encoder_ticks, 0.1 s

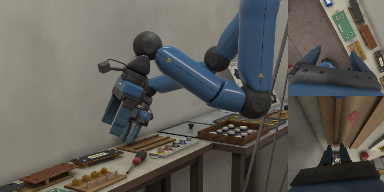R joints 6 30 43 34 -69 -108, 623 -159 38, 17 51 -84, -98 4 -17, 26. L joints 30 -7 131 0 -100 -170, 402 401 231, 37 21 -91, 63 -77 8, 94. Torso joints 785. Base. Camera -159 1486 504, 39 -91 -16, -92 -40 -1
2121,2392,2536,2435,1259,819,26,2392,1972,3541,2053,914,114,94,785,0,0,2048

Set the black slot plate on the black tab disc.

2122,2399,2512,2438,1272,808,26,2392,1972,3541,2053,914,114,94,785,0,0,2048
